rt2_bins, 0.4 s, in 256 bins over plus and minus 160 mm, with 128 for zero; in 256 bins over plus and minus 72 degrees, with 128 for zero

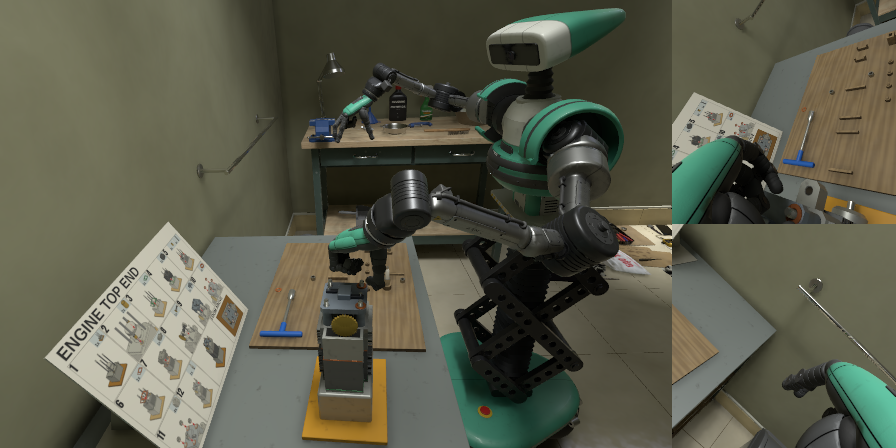R 508 -245 321, 0 1 -100, 98 17 1, 96, tips 15 -13 123, 23 104 125, 6 106 125, -10 40 66, -22 39 59. L 500 493 250, 4 -1 -100, -66 75 -3, 15, tips 18 -26 107, 17 -68 108, 6 -44 74, -10 -40 66, -21 -39 60. Base. Camera 504 1062 646, 5 -89 -44, -100 -4 -4

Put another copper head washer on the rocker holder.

0 128 128 128 128 128 128 0 128 128 128 128 128 128 128 128 128 128 128 128 128 128 128 145 94 131 128 129 147 215 128 128 128 128 128 128 128 128 128 128 128 128 128 128 128 128 128 128
